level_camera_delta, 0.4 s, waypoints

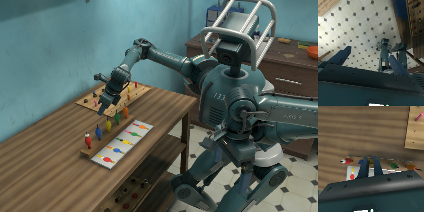R -262 670 1037, -49 87 12, 24 0 97, 14. L 175 541 536, 0 100 0, -33 0 94, 110. Base. Camera 822, -1 53 85, 100 2 0

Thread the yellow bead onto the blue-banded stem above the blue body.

R501506450500498500486 L500500500 B500500500
